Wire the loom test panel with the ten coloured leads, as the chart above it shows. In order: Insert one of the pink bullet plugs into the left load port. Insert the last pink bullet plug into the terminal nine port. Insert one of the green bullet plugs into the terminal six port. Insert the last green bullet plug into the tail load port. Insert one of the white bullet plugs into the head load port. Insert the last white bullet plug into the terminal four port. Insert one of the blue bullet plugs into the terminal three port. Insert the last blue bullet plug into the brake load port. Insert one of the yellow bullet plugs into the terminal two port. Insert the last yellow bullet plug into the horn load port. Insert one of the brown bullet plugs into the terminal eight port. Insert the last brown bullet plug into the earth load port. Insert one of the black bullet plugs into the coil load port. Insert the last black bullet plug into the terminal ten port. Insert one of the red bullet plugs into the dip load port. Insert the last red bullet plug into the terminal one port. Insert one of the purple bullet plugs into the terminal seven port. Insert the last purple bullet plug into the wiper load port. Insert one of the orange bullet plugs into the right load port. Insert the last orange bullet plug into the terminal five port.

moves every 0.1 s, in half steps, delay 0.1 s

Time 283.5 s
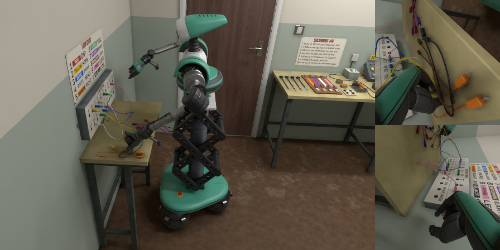C531 R406699735426567502497499400011t515529624i515565625m506544574r490540566l478539560e516640785 L426737566435572475516481403000t515464624i516444625m506457569r490460560l479460554e515639528

Lt500503500i500496500m500500502r500500502l500501502
Lm500500502r500500502l500500502
Lm500500502r500500502
Lm500500502r500500502
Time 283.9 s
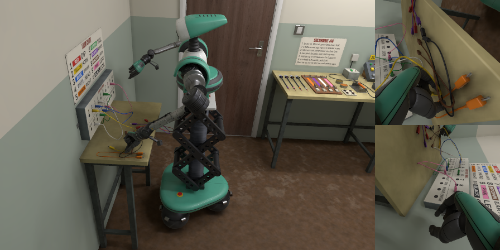C531 R406699735426567502497499400011t515529624i515565625m506544574r490540566l478539560e516640785 L426737567435572475516481403011t515471624i515435625m506456572r490459564l479461559e516639528

Lr500500502
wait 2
L496494499502500501500
L490486498504502500500
L487480499506502500500e502496501
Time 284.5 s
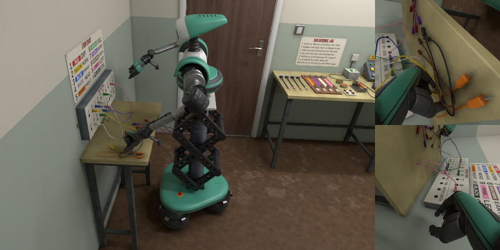C531 R406699735426567502497499400011t515529624i515565625m506544574r490540566l478539560e516640785 L426737566435572475517481403011t515471625i515435625m506456574r490459566l479461559e516639528

L487480499506502500500e504498501
L485482501506506502500e504506500
L476486508509516504500e498520499
Re502502501 L463484514513524505500e487526499
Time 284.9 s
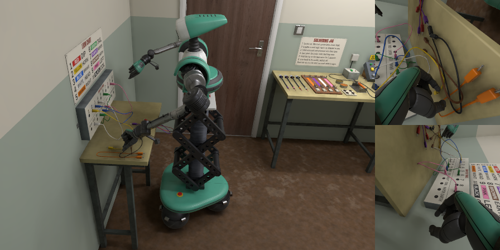C531 R406699735426567502497499400011t515529624i515565625m506544574r490540566l478539560e516640785 L423733567434573480513486402011t515471625i515435625m506456574r490459566l479461559e516639528

L459488517515530506500
L458492516513532505500
L455496517513534505500
L453500516511532504500
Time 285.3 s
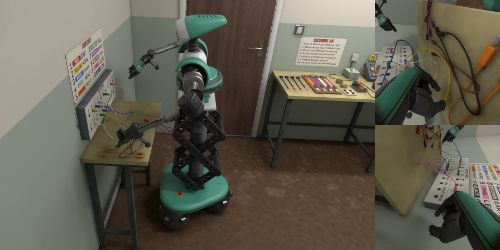C531 R406699735426567502497499400011t515529624i515565625m506544574r490540566l478539560e516641785 L414731571430571503491496400011t515471625i515435625m506456574r490459566l479461559e511644528

L455504511507522503500
L462510505504512501500
L471512504502506501500
L484510502
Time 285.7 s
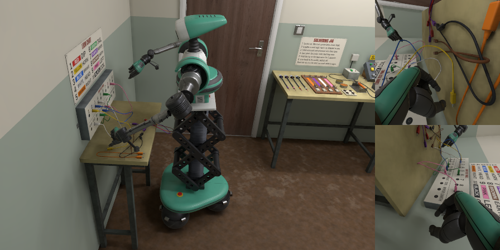C531 R406699735426567502497499400011t515529624i515565625m506544574r490540566l478539560e516641785 L405732574430570517477501403011t515471625i515435625m506456574r490459566l479461559e497647530

hold
hold
hold
hold
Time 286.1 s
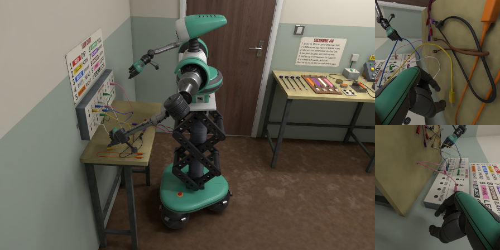C531 R406699735426567502497499400011t515529624i515565625m506544574r490540566l478539560e516641785 L403733574430570518476501403011t515471625i515435625m506456574r490459566l479461559e495648531

hold
L503500499
hold
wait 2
L500502500500494500500
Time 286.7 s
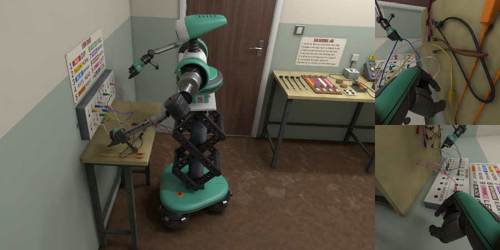C531 R406699735426567502497499400011t515529624i515565625m506544574r490540566l478539560e516641785 L404733574430570518476501403011t515471625i515435625m506456574r490459566l479461559e495648531

L500504500500486500500
L501504498498478499500
L501500498498472499500
L501498498500470500500
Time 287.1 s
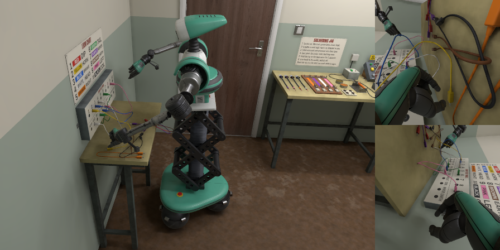C531 R406699735426567502497499400011t515529624i515565625m506544574r490540566l478539560e516641785 L404734573429570511486500401011t515471625i515435625m506456574r490459566l479461559e498648530

L501500498500470500500
L499500497499474502500
L498498499499478502500e513502501
L500502500502484501500
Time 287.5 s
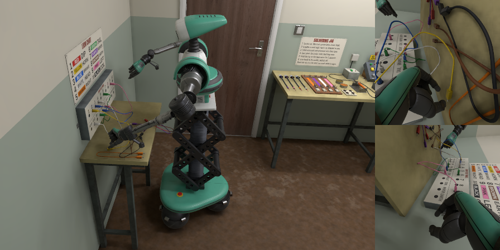C531 R406699735426567502497499400011t515529624i515565625m506544574r490540566l478539560e516641785 L403734572429570495507500400011t515471625i515435625m506456574r490459566l479461559e501648529

L501506498502490501500
hold
L500500500
hold
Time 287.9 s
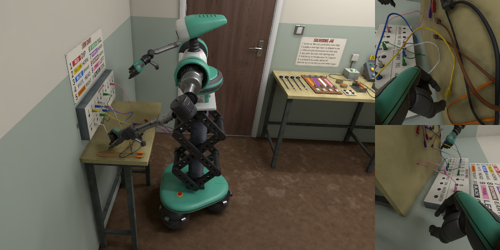C531 R406699735426567502497499400011t515529624i515565625m506544574r490540566l478539560e516641785 L403735572430570489515500401011t515471625i515435625m506456574r490459566l479461559e503649529

hold
L503510503500498500500
L507520505500496500500
L505522504
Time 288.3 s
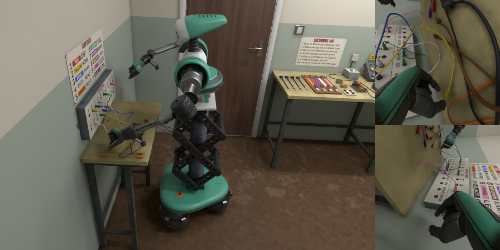C531 R406699735426567502497499400011t515529624i515565625m506544574r490540566l478539560e516640785 L404735572429570489516500401011t515471625i515435625m506456574r490459566l479461559e503650529

L502520501
L500514500
L500508500
L500504500e506510500
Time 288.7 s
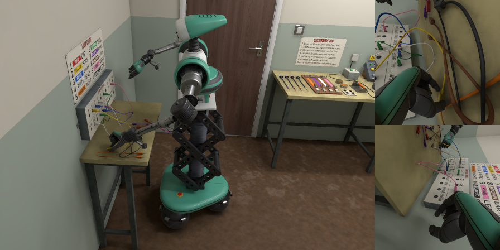C531 R406699735426567502497499400011t515529624i515565625m506544574r490540566l478539560e516641785 L404739572430570488517501401011t515471625i515435625m506456574r490459566l479461559e503653530

L500502500
hold
Lt501497500i500503500
Lt500495500i500505500
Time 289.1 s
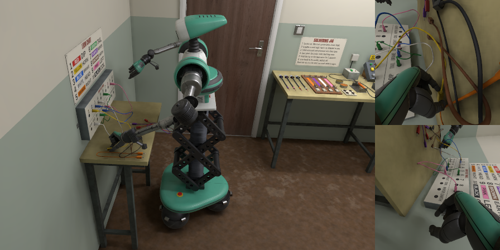C531 R406699735426567502497499400011t515529624i515565625m506544574r490540566l478539560e516641785 L404740572429570488517500402011t514471624i515435625m506456574r490459566l479461559e504655530

hold
Lt501495500i501506500
Lt501495500i501507500
Lt501495500i501507500
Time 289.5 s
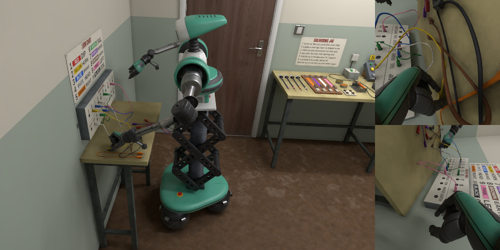C531 R406699735426567502497499400011t515529624i515565625m506544574r490540566l478539560e516641785 L404740573429570488517501402004t515466625i515438626m506456574r490459566l479461559e504655530

Lt500495500i501508499
Lt501490497i502513496m500500499r500500499l500500499
Lt502480491i504522490m500500497r500500497l500500497
Lt504472486i506530484
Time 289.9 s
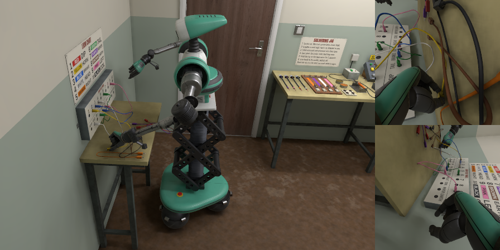C531 R406699735426567502497499400011t515529624i515565625m506544574r490540566l478539560e516641785 L404740573429570488517501401000t515464625i515441627m506456574r490459566l479461559e504655530

Li506529486m500500497r500500497
Lt504472487m500500497r500500497l501499498
Lt504472488m500500497l501499498
Li506529486m500500497r500500497l501499498
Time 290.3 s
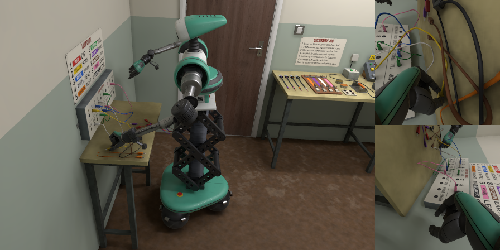C531 R406699735426567502497499400011t515529624i515565625m506544574r490540566l478539560e516641785 L404740573429570488517501402000t515463624i516442626m507456570r490460562l479460556e504655530

Lm500500497r500500497l500500498
hold
Lm500500497r500499497l500500498
Re498490499
hold
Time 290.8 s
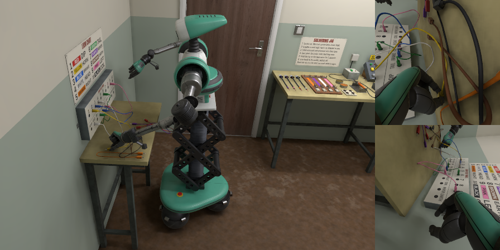C531 R406699735426567502497499400011t515529624i515565625m506544574r490540566l478539560e516641785 L404740573429570488517501402000t515463624i516442626m507456565r490459558l479460553e504655530

L500502500m500499498r499499499l500499499e509512504
Lt503479492i504522491m500499498l500499499e514522503
Lt503477491i504523490e514520503
L501502503t504474489i505526488r500499499l500499499e514518503
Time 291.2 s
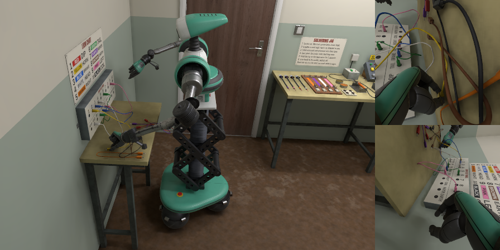C531 R406699735426567502497499400011t515529624i515565625m506544574r490540566l478539560e515640785 L404740572429570488517500402000t514464624i516443626m507455563r490458557l478459552e505657531

Lt505471487i505528486e513522505
Le517526506
L501502503500502500500e521528508
Le521536512
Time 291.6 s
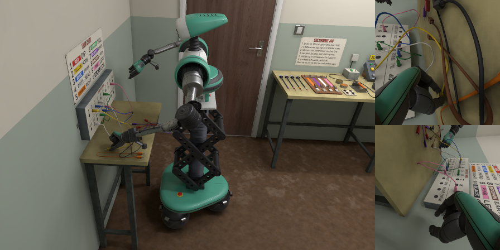C531 R406699735426567502497499400011t515529624i515565625m506544574r490540566l478539560e515640785 L404740572429570488518501402000t514464624i516443626m507455563r490457556l478458551e509661532

Le526542516
L499500502e528550521
Le529556526
Le530562533
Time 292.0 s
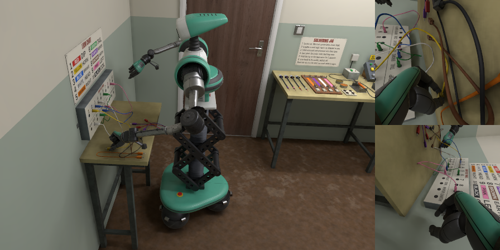C531 R406699735426567502497499400011t515529624i515565625m506544574r490540566l478539560e515639785 L404740572429570488517501401000t514464624i516443626m507455563r490457556l478458551e514670535

L500496500e528562539
L502482501500502500500e523540528
L504464500500504500500t506474489i505524489r500499500e515506506
L509444499500506500500t505482494i503516494
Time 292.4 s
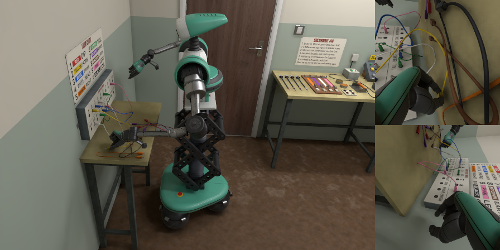C531 R406699735426567502497499400011t515529624i515565625m506544574r490540566l478539560e515640785 L405738572429570489516501401000t514464624i516443626m507455563r490457556l478458551e520682542

L512428502500508500500t505486495i502513495
L513412511499516502500t504484495i502514495
L507406520499522502500t504481493i503517493
L480418524500522500500t503478492i504521492
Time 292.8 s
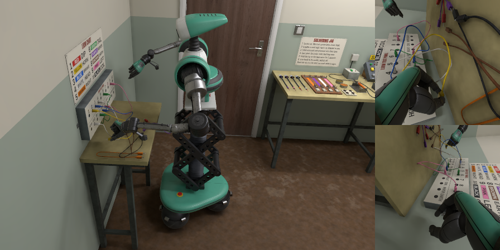C531 R406699735426567502497499400011t515529624i515565625m506544574r490540566l478539560e515640785 L407721574428569495507500400000t516464625i516442626m507455563r490457556l478458551e522676539

L451438522500518500500t503476490i504523490
L437468513500512500500t503478491i501522490
L438490504t505478490i499525488
L451500500t507475489i503527488e452506507
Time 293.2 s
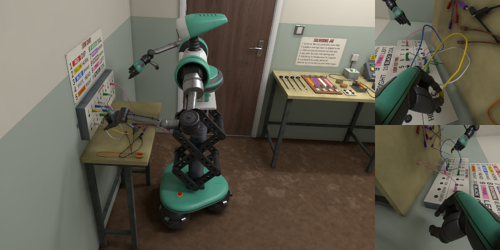C531 R406699735426567502497499400011t515529624i515565625m506544574r490540566l478539560e515640785 L397711578428570503496500400000t514463624i516442626m507455563r490457556l478458551e511672536

L466500500t507471487i506528487
L483500500
Lt504478491i504521491
Lt502486495i502513495
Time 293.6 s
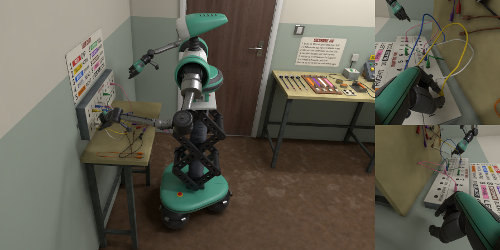C531 R406699735426567502497499400011t515529624i515565625m506544574r490540566l478539560e515639785 L391711578428569504496501400000t517463624i516443626m507455563r490457556l478458551e503673537

hold
Li502514495
Lt501487496
hold
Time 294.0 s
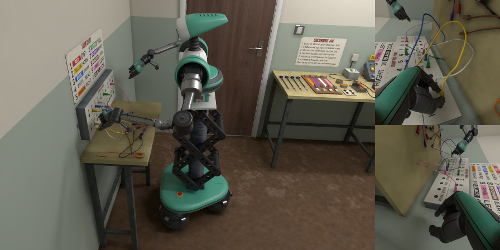C531 R406699735426567502497499400011t515529624i515565625m506544574r490540566l478539560e515640785 L391711578428569503496501400000t517463624i516442626m507455563r490457556l478458551e503673537

hold
hold
hold
hold
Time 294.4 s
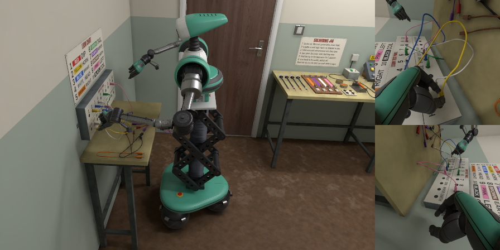C531 R406699735426567502497499400011t515529624i515565625m506544574r490540566l478539560e515640785 L391711578428569503496501400000t517464625i516442626m507455563r490457556l478458551e503673537

L498500495500514500500
L495502492500526500500
L489502494501520498500
L488500498
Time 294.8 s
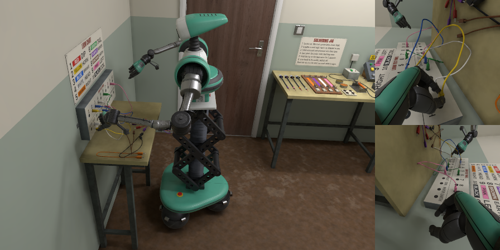C531 R406699735426567502497499400011t515529624i515565625m506544574r490540566l478539560e515640785 L390711578429569512484501401000t517464625i516442626m507455563r490457556l478458551e500675539

L489498500
L491500501
L489500500t500486495
L487500499
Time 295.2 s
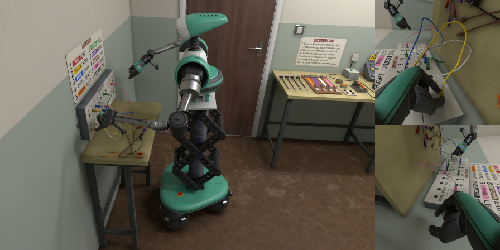C531 R406699735426567502497499400011t515529624i515565625m506544574r490540566l478539560e515640785 L388711578430570513483501401000t517464625i516442626m507455563r490457556l478458551e497676540

hold
Lt501485494i503516494
Lt501482494i504519493
Lt501479492i504522491
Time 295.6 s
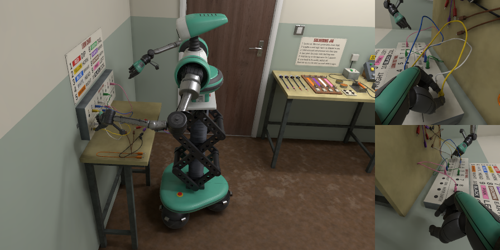C531 R406699735426567502497499400011t515529624i515565625m506544574r490540566l478539560e515640785 L387711578430570513483501401000t517463624i516442626m507455563r490457556l478458551e496677541

Lt501477490i503525489
Lt501475489i502527487
Lt502472487i503530485
hold
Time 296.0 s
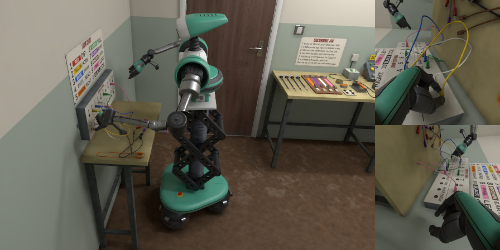C531 R406699735426567502497499400011t515529624i515565625m506544574r490540566l478539560e515640785 L386711578430570513483501401000t516462624i518442626m507455563r490457556l478458551e496677541

hold
Lt503473488
hold
L496500500t503472487
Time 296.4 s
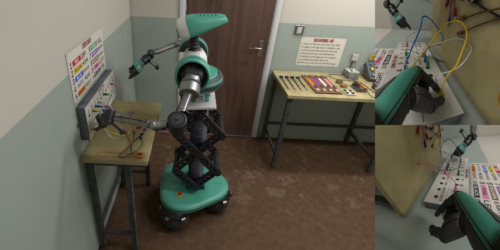C531 R406699735426567502497499400011t515529624i515565625m506544574r490540566l478539560e515640785 L387712578430570513483501401000t516462624i516442626m507455563r490457556l478458551e496677541

L494500500i506531485
L493500502501498509500
L493502502503496520500
L493502502504494529500t502472487
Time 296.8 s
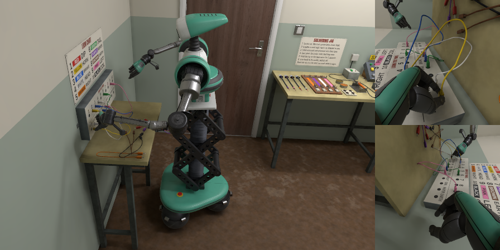C531 R406699735426567502497499400011t515529624i515565625m506544574r490540566l478539560e515640785 L386711578427567512484501401000t517462624i516442626m507455563r490457556l478458551e496677541

L493502502504494534500
L494502500505494536500e534534517
L487502499505494536500
L481500499503494527500
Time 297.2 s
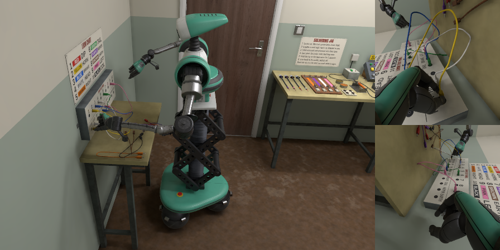C531 R407699734426567502497499400011t515529624i515565625m506544574r490540566l478539560e515640785 L386712578413548511488501401000t517462624i516442626m507455563r490457556l478458551e504683543

L477498498501496515500
L477500498
L477500498t499472487i506531484
L479500498
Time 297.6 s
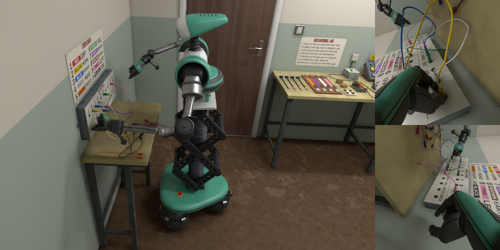C531 R407699735426567502497499400011t515529624i515565625m506544574r490540566l478539560e515640785 L383711578409539510489500401000t518462624i516442626m507455563r490457556l478458551e505688547

hold
hold
hold
hold
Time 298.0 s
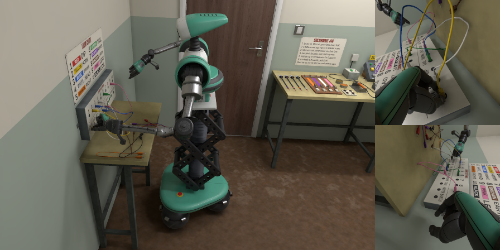C531 R407699735426567502497499400011t515529624i515565625m506544574r490540566l478539560e515640785 L382711578409539510489500401000t518462624i516442626m507455563r490457556l478458551e504688547

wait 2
L492502499t499484494i503518493
L496502499t500499500i500502500
L501502498t500501500i500499500
L509498499501500498500t500502500i499499500
L520488499499500491500i500499499
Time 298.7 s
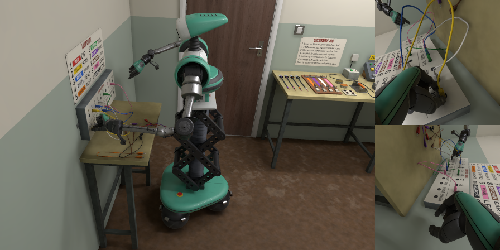C531 R406699735426567502497499400011t515529624i515565625m506544574r490540566l478539560e515640785 L382711577408539510490500401001t518463624i516440627m507455563r490457556l478458551e504688547

L532474499498502484500t500502499i500498499
L556466500494512481500t499506500i499494499m500500502r500501502l500501501
L574466503491522479500t498503500i499498500m500501507r500502506l501502505e528444459
L580474505489530483500t498507501i499495500m500501505r500501504l500502503e530450466
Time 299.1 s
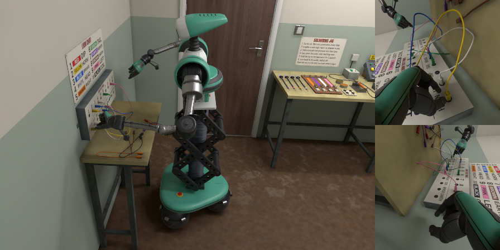C531 R406699735426567502497499400011t515529624i515565625m506544574r490540566l478539560e515640785 L389707577413548512486500401005t518466624i516438626m507455563r490457556l478458551e508681542

L577486510490532488500m500503505r500502506l501502506e527466480
L577506523492534488500t499504500m500502504r500501505e525482490
L576524536492534488500i500499500l501501504e519488494
L570542546492532488500e514494497
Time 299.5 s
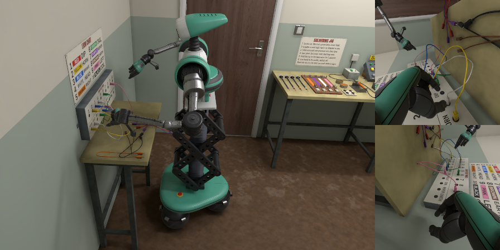C531 R406699735426567502497499400011t515529624i515565625m506544574r490540566l478539560e515639785 L404704579421557524468495405012t516472625i515433626m507457569r490459562l478461556e515674537

L564552552494528489500m499499502r500500501l500500501e507498498
L560556555495528490500l500500501e502502501
L560554557497530490500e497504501
L561546560499532491500m500499502
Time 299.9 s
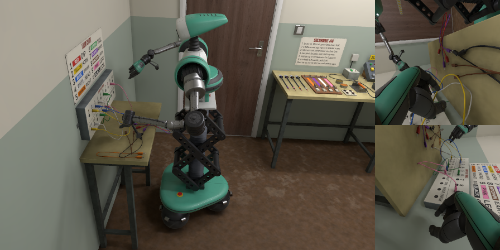C531 R406699735426567502497499400011t515529624i515565625m506544574r490540566l478539560e515640785 L421715592435565538445494417013t516473624i515433626m506458572r490459565l479461559e517673536

L558540561503534493500
L547536561506534496500
L533540560506532496500
L504542546503520497500
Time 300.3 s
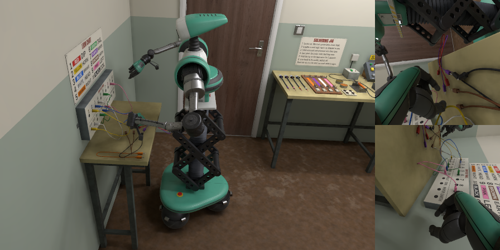C531 R406699735426567502497499400011t515529624i515565625m506544574r490540566l478539560e515640785 L434724605449567554426498433013t516473624i515433626m506457574r490459566l479461560e515676538

L478540530503508499500
L472532517501502498500
L477522510
L487512506500500500500
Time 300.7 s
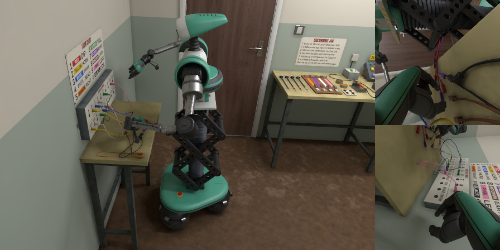C531 R406699735426567502497499400011t515529624i515565625m506544574r490540566l478539560e516640785 L432733613456567560420501440013t516473624i515433626m506457574r490459566l479461560e508684544

hold
hold
hold
L497508497
